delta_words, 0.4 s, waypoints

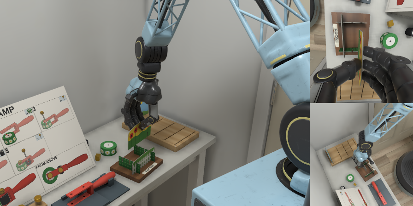R -31 657 1209, -11 99 9, -81 -14 57, 0, tips 0 -11 175, 30 9 177, 0 9 177, -30 9 177. Camera 812, 1 43 90, 100 -3 0

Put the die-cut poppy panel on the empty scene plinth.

R left 6 down 5 near 39 tipaway 0t500519490i500491496m500491496r500491496
